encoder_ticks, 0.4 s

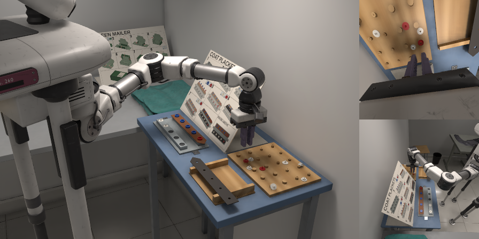R joints -17 99 87 96 80 92 33, 688 -278 83, -1 0 -100, -92 38 0, 13. Torso joints 598. Camera -254 -898 741, 63 63 -46, 70 -71 -1
1855,3172,3033,3141,2963,3097,2421,13,598

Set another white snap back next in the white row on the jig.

2048,3159,3068,2847,2990,3096,2533,13,598
